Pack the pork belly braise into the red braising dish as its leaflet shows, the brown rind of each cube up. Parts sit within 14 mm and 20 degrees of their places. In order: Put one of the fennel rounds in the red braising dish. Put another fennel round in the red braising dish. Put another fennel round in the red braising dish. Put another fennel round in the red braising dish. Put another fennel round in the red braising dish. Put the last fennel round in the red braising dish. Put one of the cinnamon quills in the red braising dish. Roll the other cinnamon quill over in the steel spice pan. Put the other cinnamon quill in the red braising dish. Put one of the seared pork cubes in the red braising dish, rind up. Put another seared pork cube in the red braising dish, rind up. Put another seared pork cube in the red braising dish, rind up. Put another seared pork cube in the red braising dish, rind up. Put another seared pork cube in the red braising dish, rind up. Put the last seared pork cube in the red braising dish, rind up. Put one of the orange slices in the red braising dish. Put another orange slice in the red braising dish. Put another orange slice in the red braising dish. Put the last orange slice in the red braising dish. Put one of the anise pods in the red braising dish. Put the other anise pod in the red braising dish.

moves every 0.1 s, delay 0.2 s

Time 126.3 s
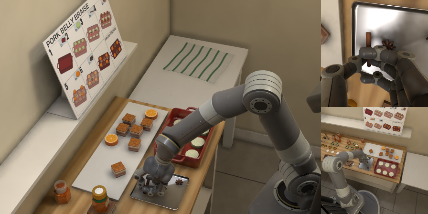C540 R483837535472596507593529477004t500471676i530482647m500499669r470482647e566699505

R499474500
R501465501
R506459511
R512459522500501500500
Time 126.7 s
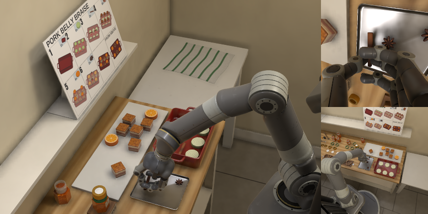C540 R483829535472596507593529477004t500474676i530482647m500501670r470482647e570697503

R520474535500502499500
R527491546500502499500
R529500551500502499500
R530500551500502499500
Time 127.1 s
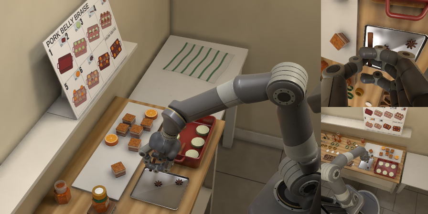C540 R490815546473596508593528476004t500474676i530482647m500501670r470482647e582693506

R530500550500502499500
R529500550500503499500
R530500551500503499500
R530500551500502499500
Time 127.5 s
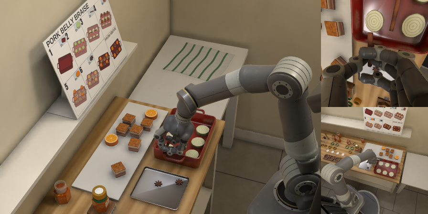C540 R503815568474596508592527473004t500474676i530482647m500501670r470482647e585692512

R529500551500502499500
R529500550500503499500
R528504547
R525507542501502500500
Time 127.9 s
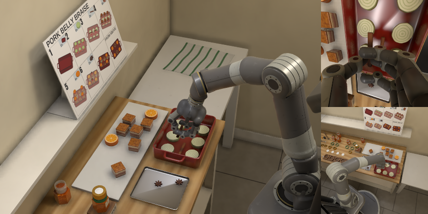C540 R517815591475597508592526469004t500474676i530482647m500501670r470482647e583693518

R518509532
R513508521
R507504511
hold
